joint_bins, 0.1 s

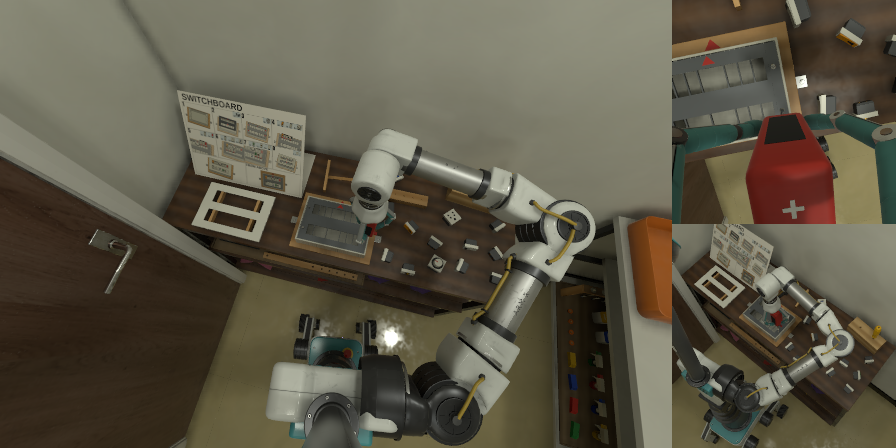R joints 114 35 -89 109 -76 98 35, 449 -59 182, 1 -4 -100, -77 -64 2, 39, tips 0 -28 197, 28 11 198, -14 12 197. Torso joints 237. Base. Camera 163 -1 953, 36 4 -93, 9 -100 0

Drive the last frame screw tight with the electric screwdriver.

128 128 128 128 128 128 128 34 128 128 128 128 128 128 128 128 128 128 128 128 128
